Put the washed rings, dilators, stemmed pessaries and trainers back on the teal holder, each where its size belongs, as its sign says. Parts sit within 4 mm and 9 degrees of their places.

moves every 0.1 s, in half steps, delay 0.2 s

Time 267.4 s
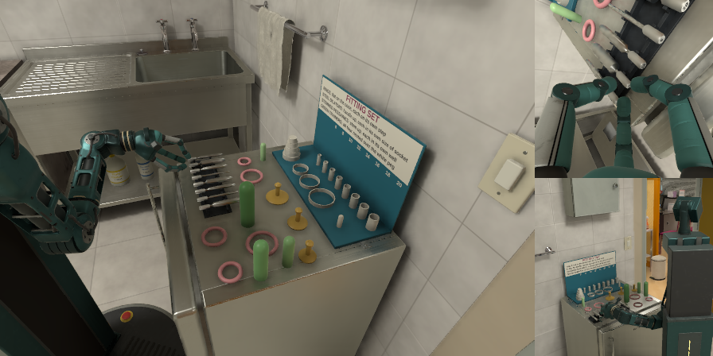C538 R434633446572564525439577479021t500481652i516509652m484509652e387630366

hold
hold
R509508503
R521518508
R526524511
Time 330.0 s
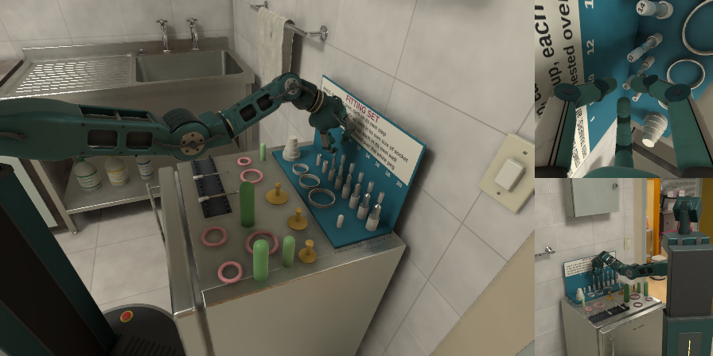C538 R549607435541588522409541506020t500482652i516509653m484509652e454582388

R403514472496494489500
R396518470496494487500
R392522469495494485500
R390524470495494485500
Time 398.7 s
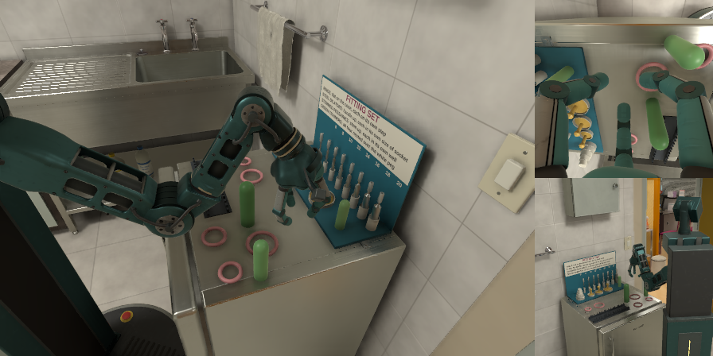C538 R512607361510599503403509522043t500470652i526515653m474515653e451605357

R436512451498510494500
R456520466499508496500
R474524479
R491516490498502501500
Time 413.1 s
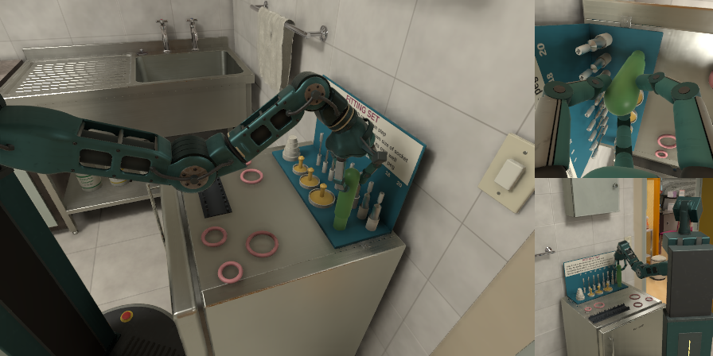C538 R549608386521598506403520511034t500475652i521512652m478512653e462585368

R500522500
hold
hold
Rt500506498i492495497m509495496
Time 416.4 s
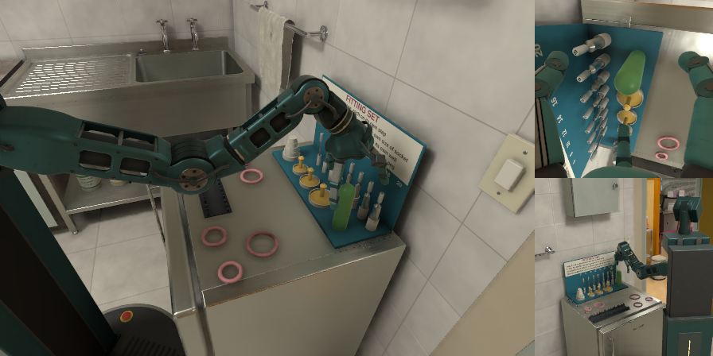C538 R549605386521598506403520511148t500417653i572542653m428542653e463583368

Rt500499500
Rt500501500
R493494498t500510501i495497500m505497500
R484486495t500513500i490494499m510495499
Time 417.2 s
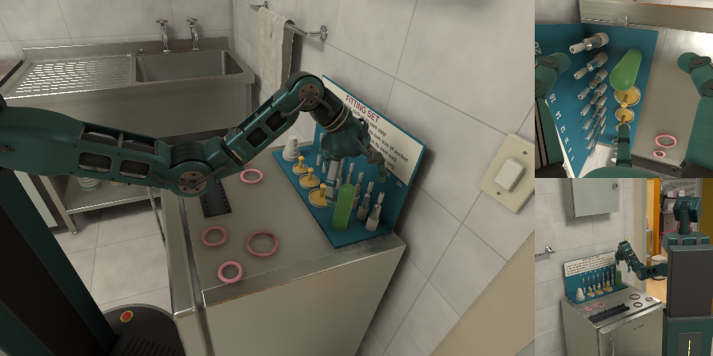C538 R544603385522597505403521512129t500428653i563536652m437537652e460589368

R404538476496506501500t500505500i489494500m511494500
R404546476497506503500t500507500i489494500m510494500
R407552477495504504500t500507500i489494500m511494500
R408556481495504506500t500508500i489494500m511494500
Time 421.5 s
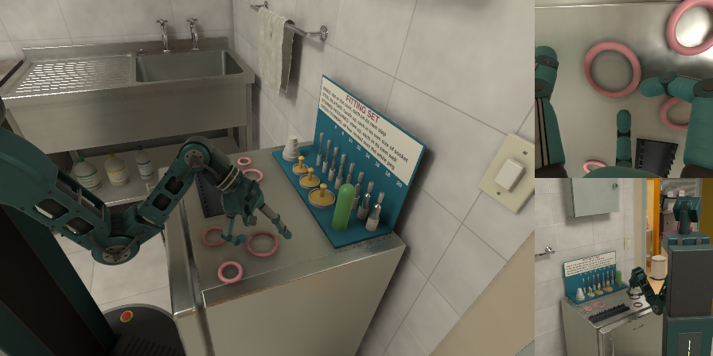C538 R492638374518598496404518519082t500410651i525514636m475514636e417626358

R500534500
R498530501
R498516501
R500506500
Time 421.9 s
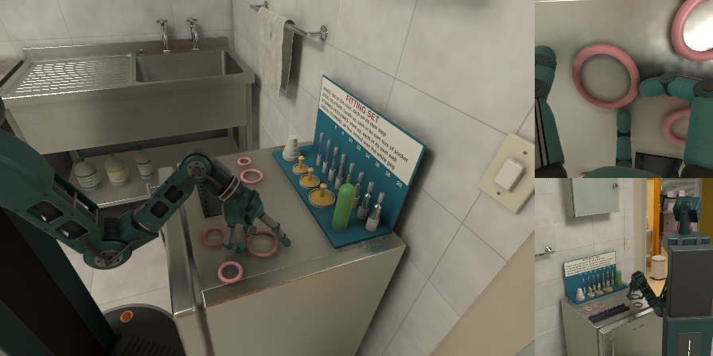C538 R491645374518598496404518519082t500410651i525514636m475514636e414628357

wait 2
Rt500504501
Rt500507502
Rt500507502
Rt500508502
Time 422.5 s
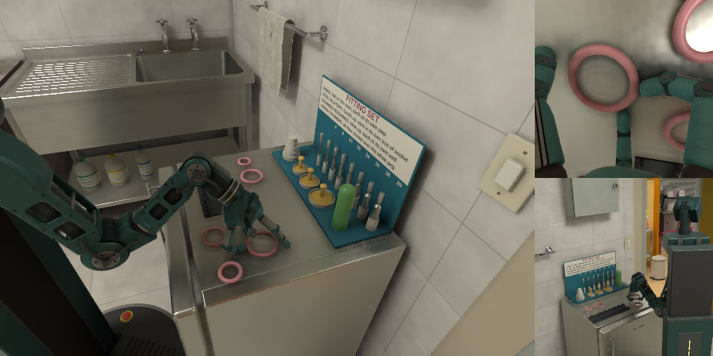C538 R491646374518598496404519519080t500412651i525514636m475514636e413628356

Rt500508502
Rt500508501
Rt500507501
hold
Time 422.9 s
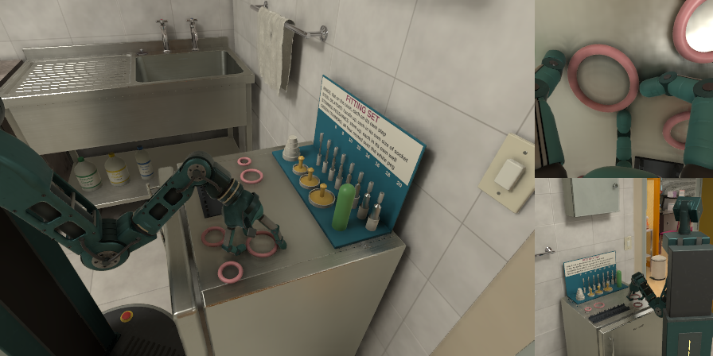C538 R491646374518598496404519519074t500422654i525514636m475514636e413628356

hold
Rt500511501
Rt500513502
hold
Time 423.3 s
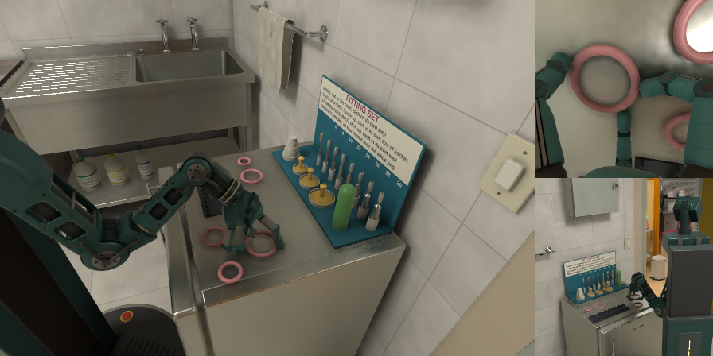C538 R492646374518598496404519519072t500426654i525514636m475514636e413628356

Rt500508501
Ri499499500
Rt500506501m501500500
hold
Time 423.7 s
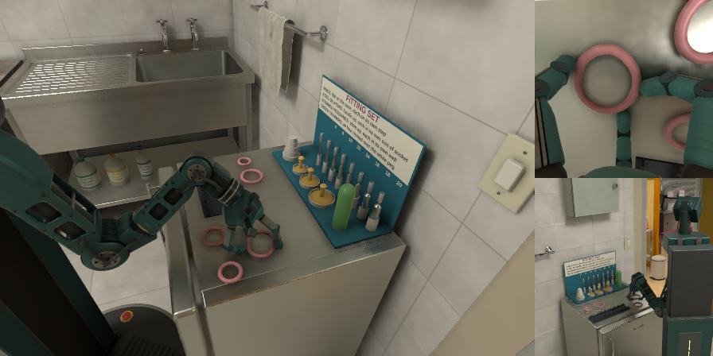C538 R492645374519598496404519519069t500431655i525515636m475515636e413628356

hold
hold
R499490503t500504501
R500478508501498502500
R506468527500494500500
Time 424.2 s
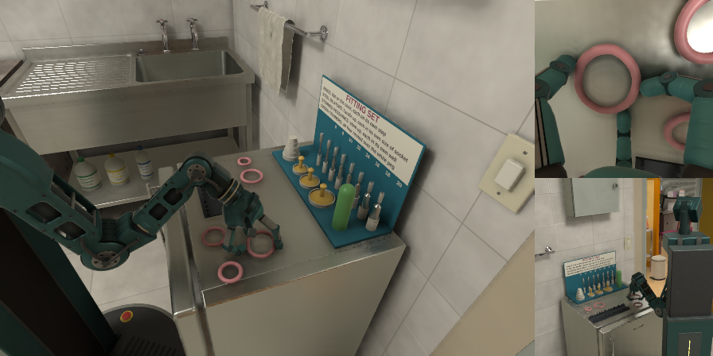C538 R492645374519598496404519519068t500431655i525515637m475514637e414628357

R513466548499490498500
R520466571501486497500
R526468588502484499500
R528468596501480497500
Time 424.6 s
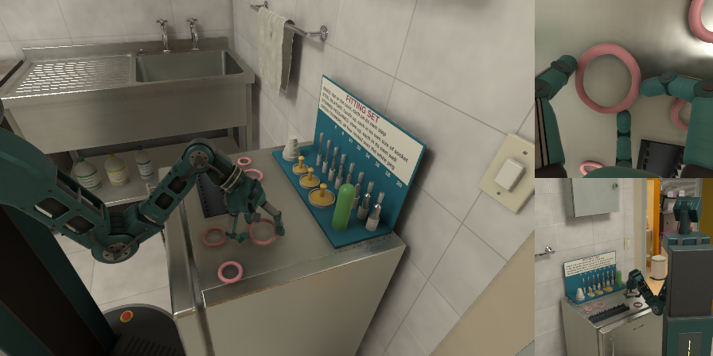C538 R494638383520598498403520513068t500431655i525515637m475514637e419625362

R529468598503478497500
R529470598503476497500
R529468598503474495500
R527468598503472495500
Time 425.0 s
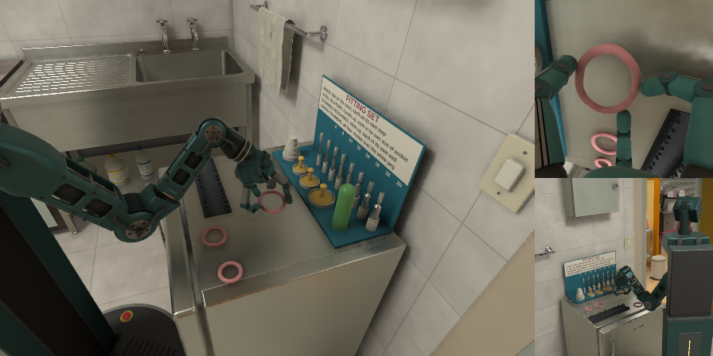C538 R500632404521598502402521498068t500431655i525515637m475514637e427618372

R529470598503470495500
R529470598503470495500
R529470598503470495500
R529472598503472495500
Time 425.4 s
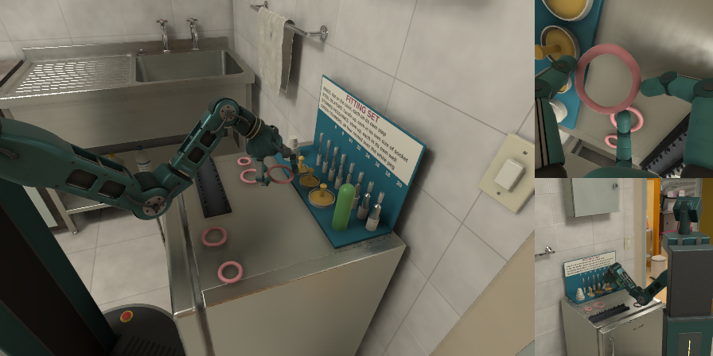C538 R506625425523597507406524478068t500431655i525515637m475514637e434610382

R529476598503474495500
R529480600503476497500
R529484598503478497500
R526490590503480497500
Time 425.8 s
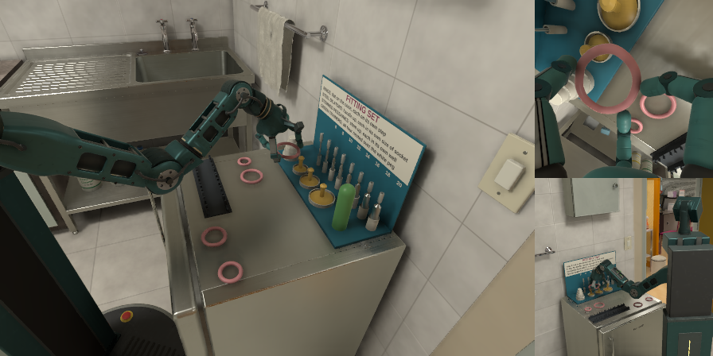C538 R512620446523596513412526460068t500431655i525515637m475514637e439598392

R523496579501484497500
R517504555501488497500
R511510536501492497500
R505510517
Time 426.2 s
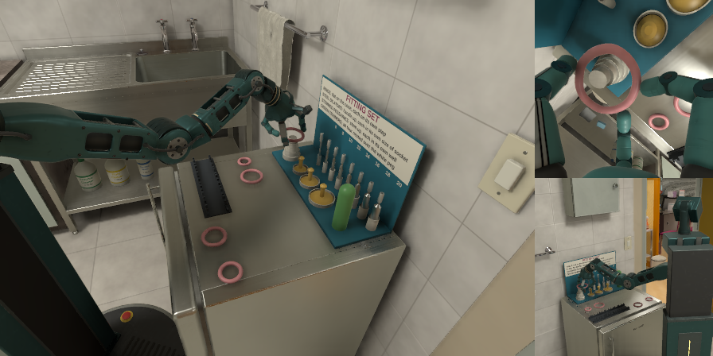C538 R517619463523596516418528450068t500431655i525515637m475514637e444584400

hold
R499502498
R499502498502500499500
hold
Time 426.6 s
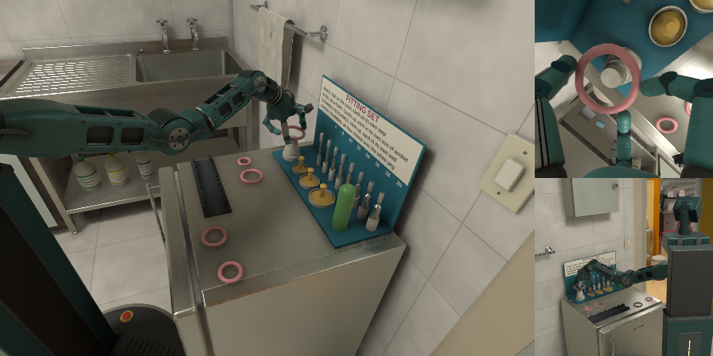C538 R517620465523596517419528449068t500431655i525515637m475514637e444582401

hold
R502512499497500499500
R500526500497500497500
R499542503497500497500
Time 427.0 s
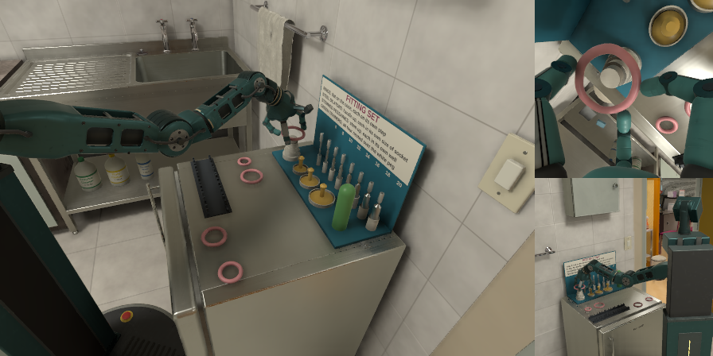C538 R518621465523596517419529449068t500431655i525515637m475514637e444583400

R500554500
R500558500
R500558500
R500548500
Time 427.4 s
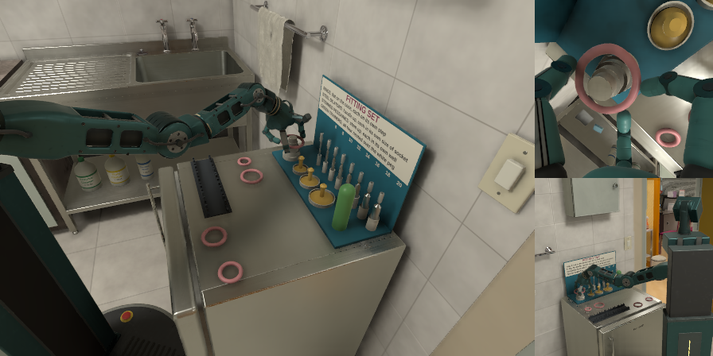C538 R517632465525596515419529448068t500431655i525515637m475514637e443585400

R500538500
R499520498
hold
hold
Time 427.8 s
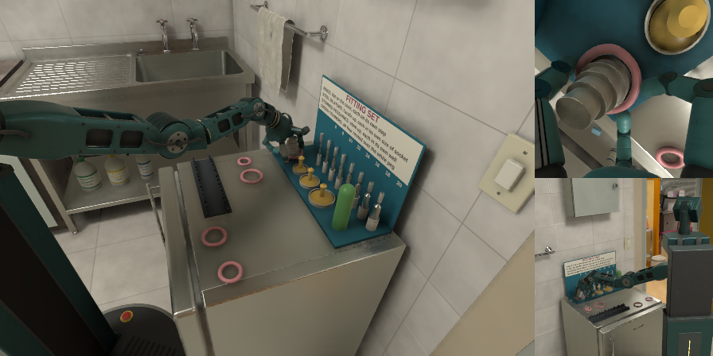C538 R517640465525596515420529448068t500431655i525515636m475514636e443585400

hold
Rt500502501
hold
hold
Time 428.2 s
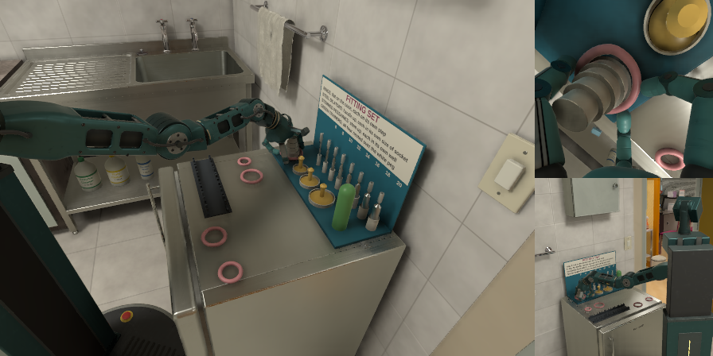C538 R517640465525596515420529448069t500431655i525515637m475514637e443585400

Rt500502501
hold
R500502500t500502501
hold
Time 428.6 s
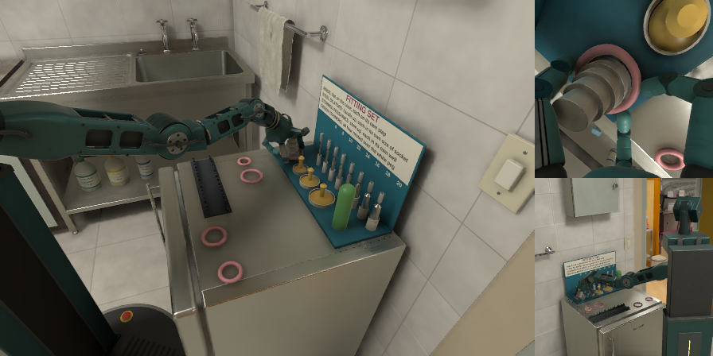C538 R517640465525596515420529448069t500429656i525515637m475514637e443585400

hold
hold
Rt500494500
hold
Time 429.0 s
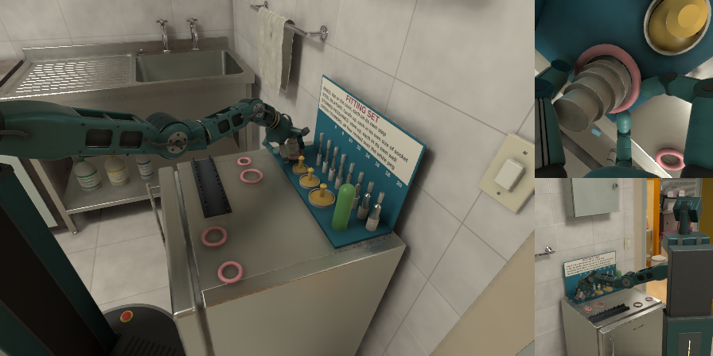C538 R517640465525596515420529448070t500429656i525515637m475514637e443585400

Rt500494500
Rt500493498
Rt500492498
Rt500494498
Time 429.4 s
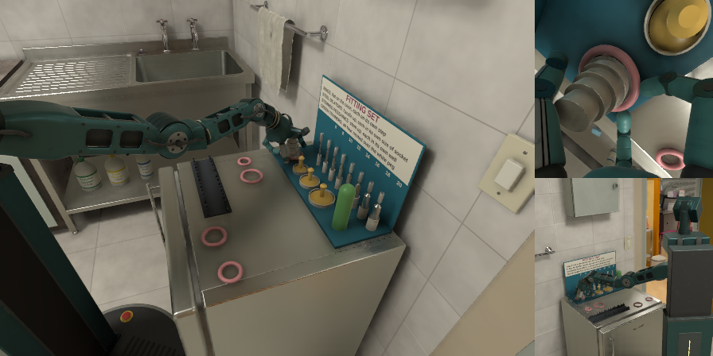C538 R518640465525596515420529448076t500419655i525514637m475514637e443584400

Rt500499499
R497496497t500507501
R494486495t500510502
R495460497t500514503
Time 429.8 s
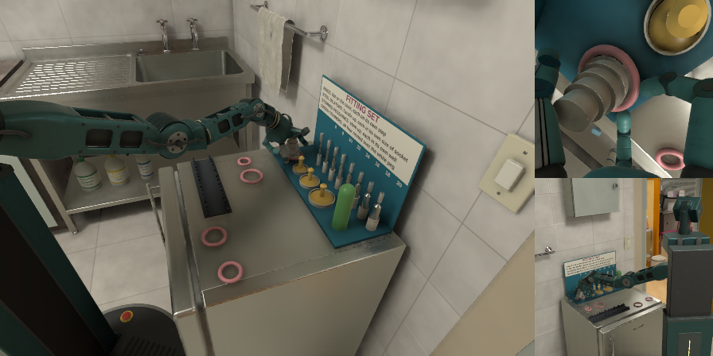C538 R517639465524596515419529448077t500417653i524514637m475514637e443585400

R497436499t500508502
R498450501t500497499
Rt500491498
R500500500t500490497
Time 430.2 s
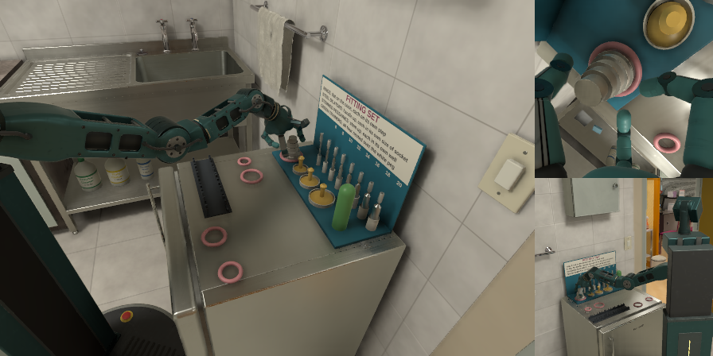C538 R516630465525596516420529448071t500426655i524514636m475514637e442587400

hold
Rt500498499
R500486500
R500468500t500499500
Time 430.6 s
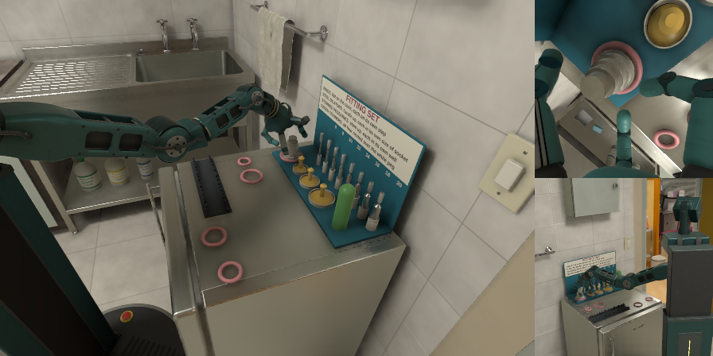C538 R516630465525596515420529448077t500416653i524514636m475514637e442587400

R497446499
R494430495
R473442479499504503500
R442476455497510505500
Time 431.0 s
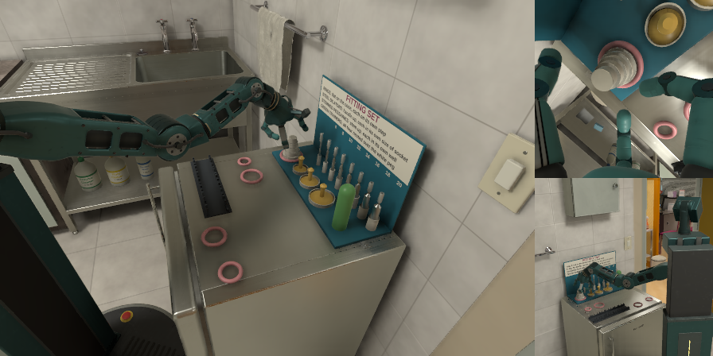C538 R516618464525596516419529449078t500415653i524514636m475514637e442585400

R419514437496512508500
R414536435495512506500
R418552438495510506500
R423560440495510506500
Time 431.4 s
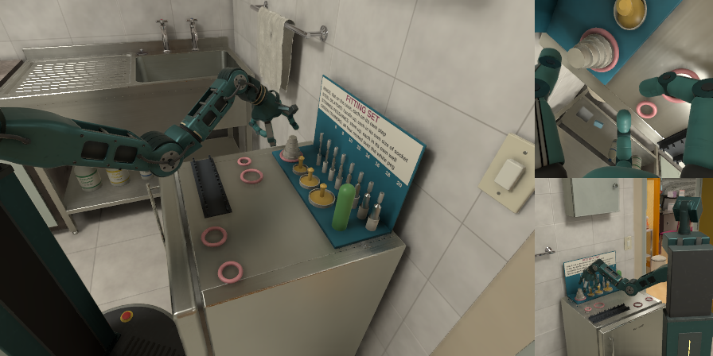C538 R502620453523597512415526454078t500415653i524514636m475514637e434600395

R431564446497510505500
R442566455497508505500
R459558469497506505500
R475548481
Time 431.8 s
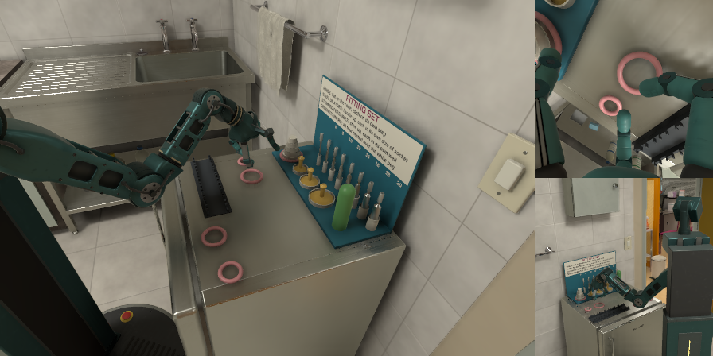C538 R487632442521597510412523459078t500415653i524514636m475514637e423614386

R489530491
R497514497
hold
R500500500
